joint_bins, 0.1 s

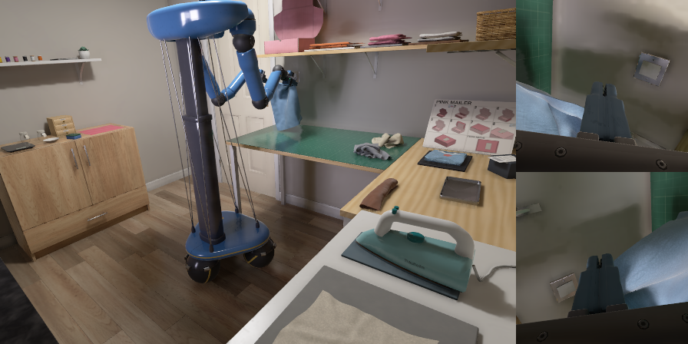R joints -13 18 108 -12 -65 -79, 693 -119 1170, 88 0 -47, -47 0 -88, 3. L joints -12 17 112 -12 -69 -79, 678 129 1185, 88 1 -47, 47 1 88, 2. Torso joints 786. Base. Camera -1194 -1401 1380, 70 62 -36, 65 -76 -6

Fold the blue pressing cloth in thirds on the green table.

129 133 116 128 135 129 16 129 133 118 128 134 129 0 128 128 128 128
